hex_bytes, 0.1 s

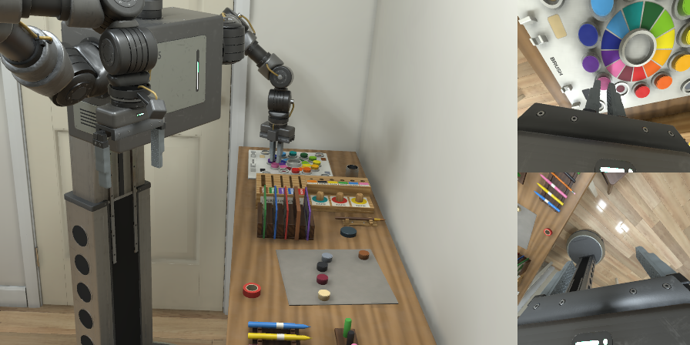R -199 427 990, 0 100 0, -59 0 -81, 110. L 99 787 1984, 0 100 0, 88 0 -48, 13. Base. Camera 833, 2 39 92, 100 -5 0

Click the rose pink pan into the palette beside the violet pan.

800800800800800800000800800814800800800E15800800800
